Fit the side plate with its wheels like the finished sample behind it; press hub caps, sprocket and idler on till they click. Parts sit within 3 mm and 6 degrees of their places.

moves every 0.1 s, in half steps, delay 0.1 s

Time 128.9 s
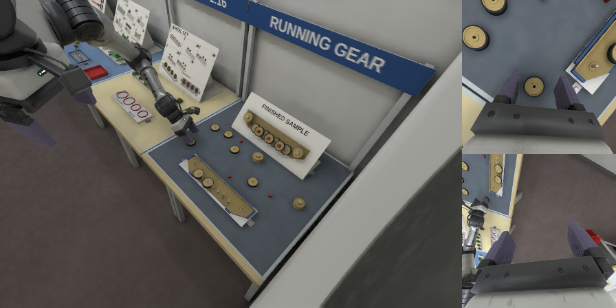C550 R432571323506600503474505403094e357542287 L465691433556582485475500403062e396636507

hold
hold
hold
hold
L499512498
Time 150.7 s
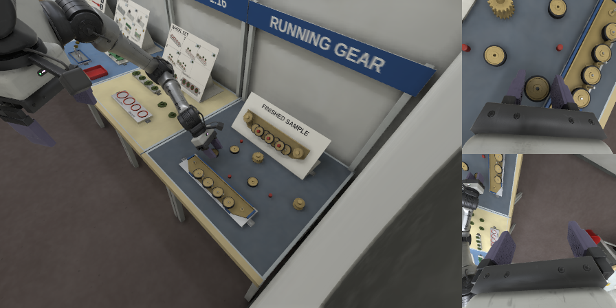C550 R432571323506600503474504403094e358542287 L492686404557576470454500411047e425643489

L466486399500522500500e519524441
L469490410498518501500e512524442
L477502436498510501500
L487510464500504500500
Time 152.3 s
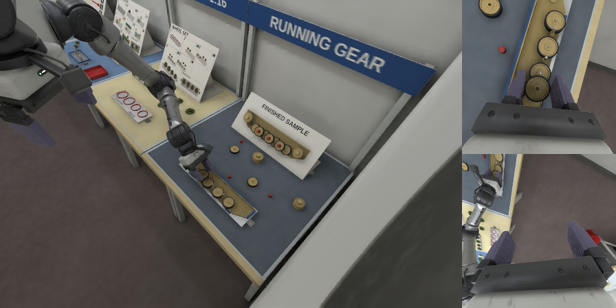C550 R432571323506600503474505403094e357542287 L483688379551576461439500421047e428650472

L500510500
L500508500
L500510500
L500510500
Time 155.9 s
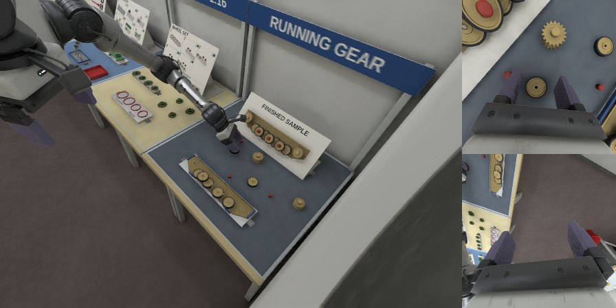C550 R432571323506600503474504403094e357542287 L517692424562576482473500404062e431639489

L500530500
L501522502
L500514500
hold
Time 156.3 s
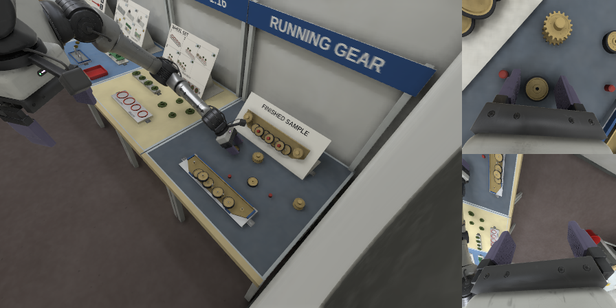C550 R432571323506600503474504403094e357542287 L517698424562576482473500404062e430641487

hold
L500500500500500500473
hold
hold
hold
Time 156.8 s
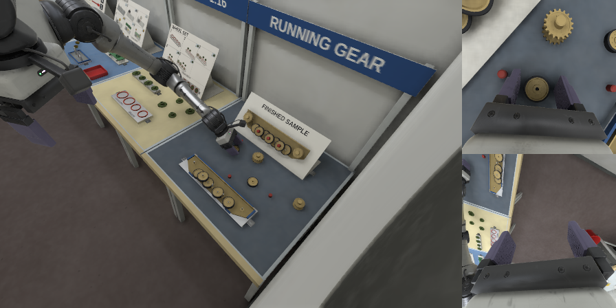C550 R432571323506600503474504403094e357542287 L517698424563576482473500404062e430642486

hold
hold
hold
hold
L497486493
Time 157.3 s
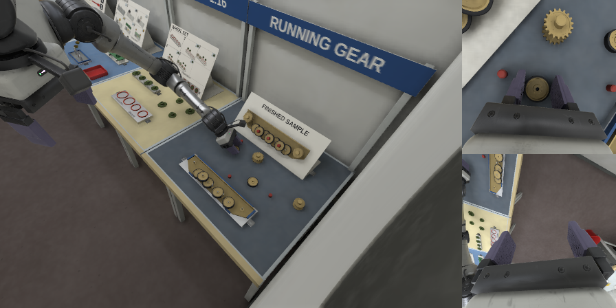C550 R432571323506600503474504403094e357542287 L517698424562576482473500404047e430642486

L491470479500502500500e500498500
L480464449500508500500e502504490
L467468421500516500500e507510479
L461474403500520500500e509514470
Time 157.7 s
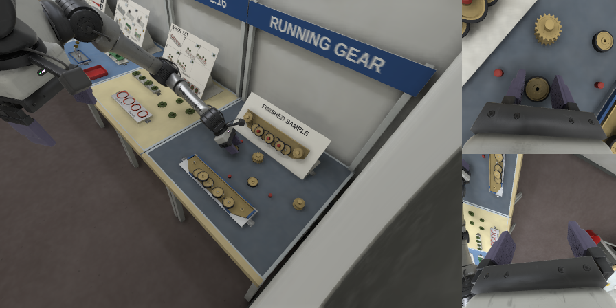C550 R432571323506600503474505403094e357542287 L514693419562576480470500405047e430642486

L458478400500522500500e512514464
L459478397500524500500e514514460
L459480397500526500500e516514456
L457480398500524500500e515514452
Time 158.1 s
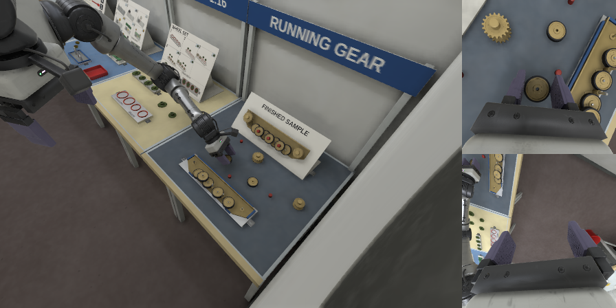C550 R432571323506600503474504403094e358542287 L506688398558576471456500410047e433645478

L458480400500522500500e513514449
L459484404498520501500e510516446
L465488415498516501500e507516445
L475500440500510500500e502514458
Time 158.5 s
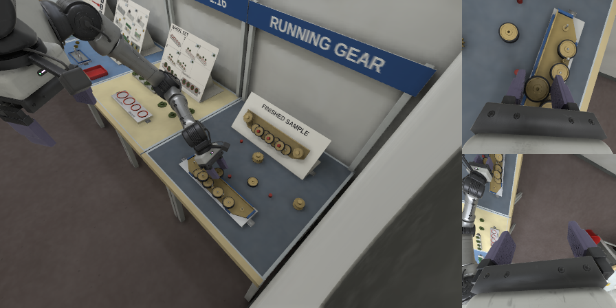C550 R432571323506600503474504403094e357542287 L497684376553576462441500419047e436648467

L485510466e496510473
L493510488500502500500e496506488
L498504497
hold
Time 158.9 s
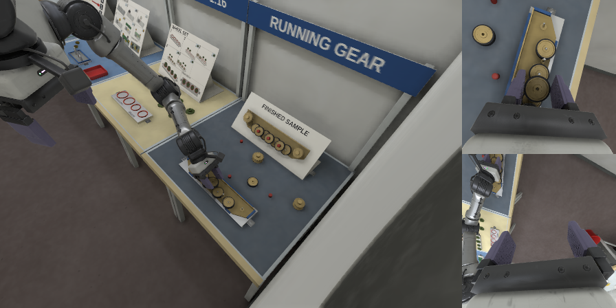C550 R432571323506600503474504403094e357542287 L493685367551576459438500422047e435650461

hold
L501502502
L501504502
L500508500
L500508500
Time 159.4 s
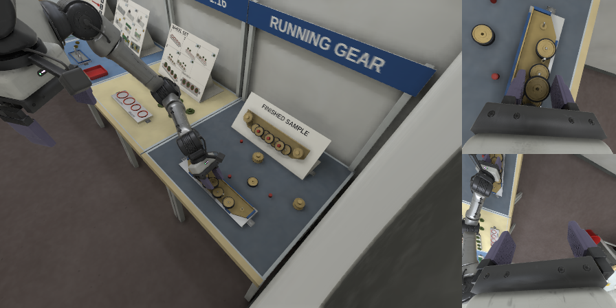C550 R432571323506600503474504403094e357542287 L493685368551576459437500422047e435650461

L500510500
L500510500
L500510500
L500510500
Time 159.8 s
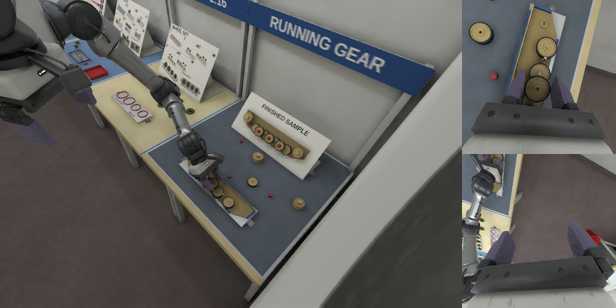C550 R432571323506600503474505403094e357542287 L493687368551576459437500422047e435651460

L500510500
L500510500
L500510500
L500508500
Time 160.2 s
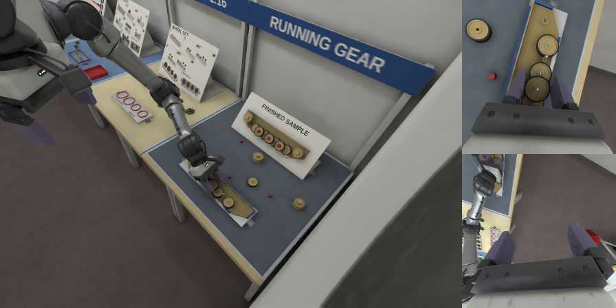C550 R432571323506600503474504403094e357542287 L493690368551576459437500422047e435651460

L500508500
hold
hold
L500502500500500500511
hold
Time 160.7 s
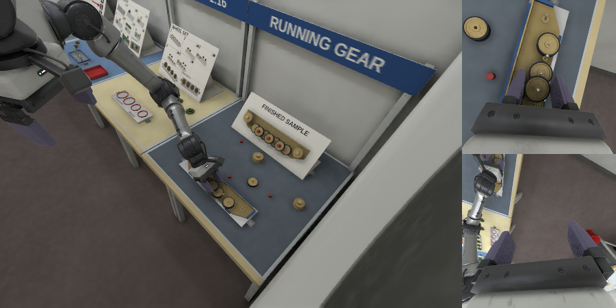C550 R432571323506600503474504403094e357542287 L493691368551576459437500422047e434651460

hold
hold
hold
hold
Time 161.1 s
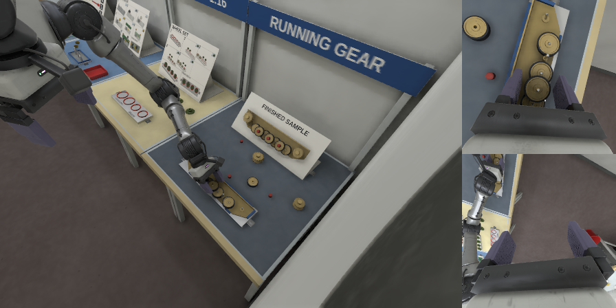C550 R432571323506600503474504403094e357542287 L493691368551576459437500422058e434651460

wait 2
L503484500
L512472503500498500500
L543472512500494500500
L572480519499490498500e527486492
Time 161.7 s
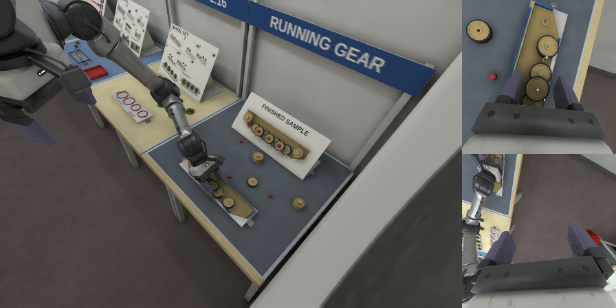C550 R432571323506600503474504403094e357542287 L494688368551576459438500422058e436650460

L591490524499486498500e527486483
L595504526499484498504e528486478
L598508527499484498500e529484472
L595510526499484498500e529484469
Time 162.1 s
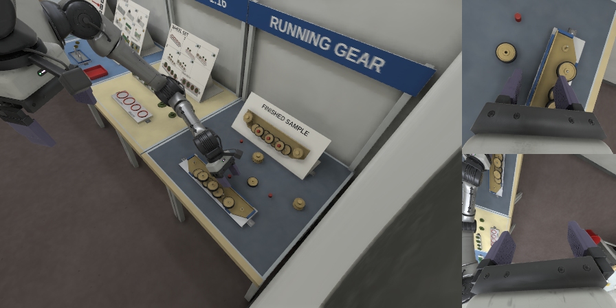C550 R432571323506600503474504403094e357542287 L512686373555575464445500416058e441647457

L588510524499486498500e529484469
L579512522500488497500e526484469
L554514516e518488475
L529514507
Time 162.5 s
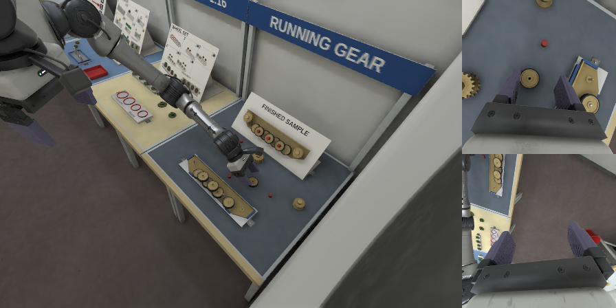C550 R432571323506600503474504403094e357542287 L531689378559574469454500411062e448644451

L510512502
hold
L500500500
hold
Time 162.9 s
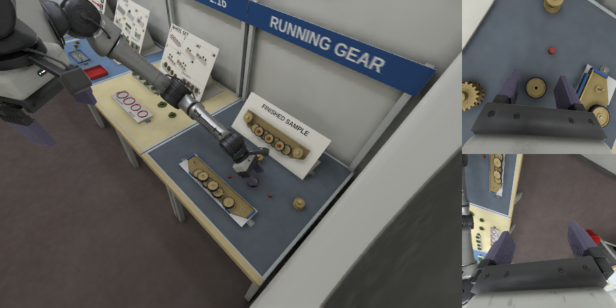C550 R432571323506600503474504403094e357542287 L535691379560574470455500411062e449643448

L500502500
L500512500
L497524500
L497530500
L499530498
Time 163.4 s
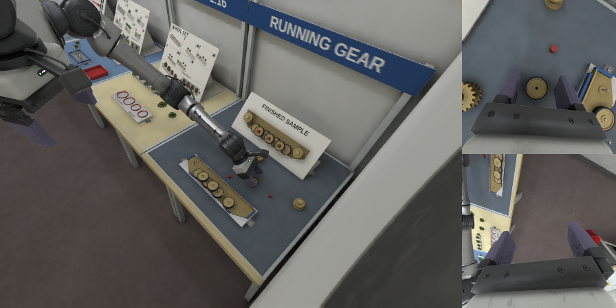C550 R432571323506600503474504403094e357542287 L535694379560574470455500411062e449643448

L500522500
L501512502
L500506500
hold
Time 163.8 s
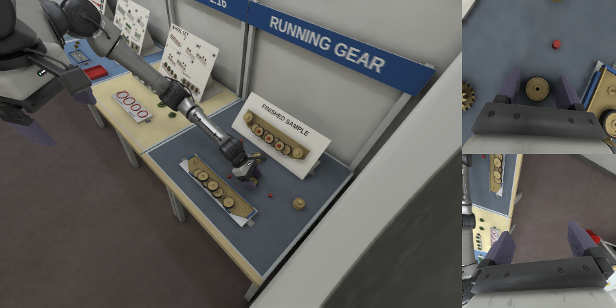C550 R432571323506600503474504403094e357542287 L535698379560574470455500411062e448644446

hold
L500498500500500500473
hold
L501500502
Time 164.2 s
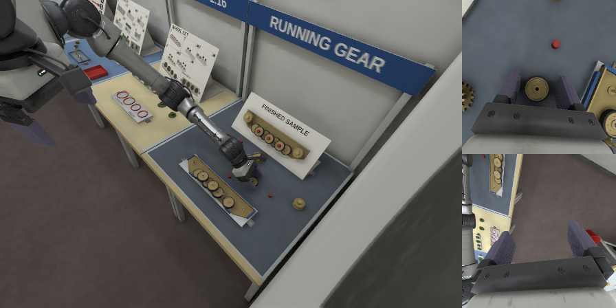C550 R432571323506600503474504403094e357542287 L535698379560574470455500411062e448644446

hold
hold
hold
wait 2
L493484495
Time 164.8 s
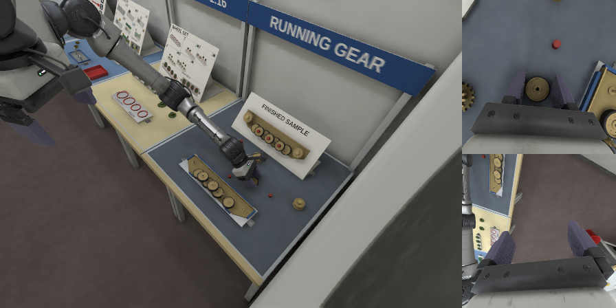C550 R432571323506600503474504403094e357542287 L535698379560574470455500411047e448644446

L482468487500502500500
L457458468500508500500
L431460453500516500500e481514518
L416462439500520500500e479518512
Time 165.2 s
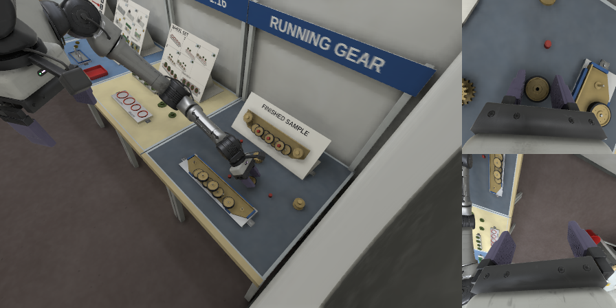C550 R432571323506600503474505403094e357542287 L530693376559574468453500412047e447644449

L410468436500522500500e481514505
L414472438500520500500e483512498
L422478444498516501500e484512493
L445494460498510501500e487512490
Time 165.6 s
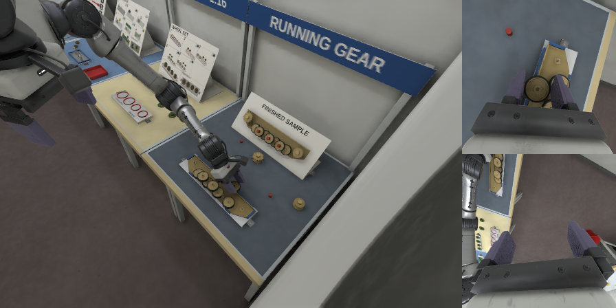C550 R432571323506600503474505403094e357542287 L512685363554574460440501420047e443647450

L468506477e490510490
L487506490500502500500
L495502497
hold
